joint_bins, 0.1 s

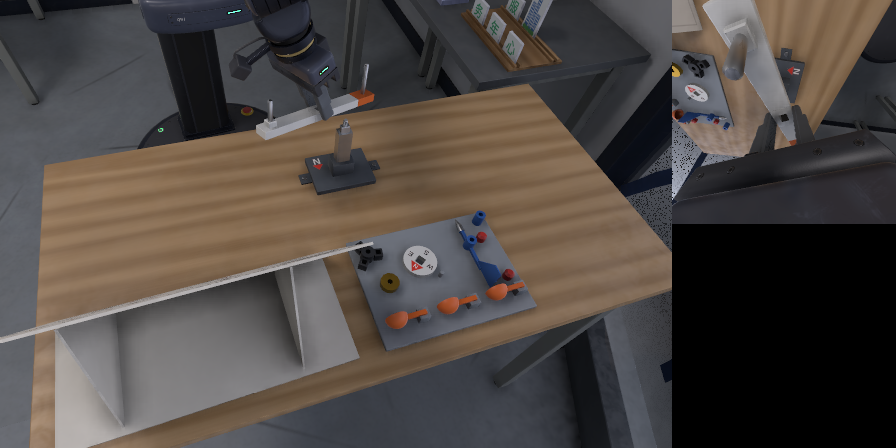R joints -5 52 63 21 63 65, 626 116 170, 3 32 -95, -94 -32 -14, 26. Torso joints 526. Base. Camera 1158 -113 665, -50 27 -82, 39 92 7

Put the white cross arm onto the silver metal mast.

127 129 126 132 129 141 1 128 128 128 128
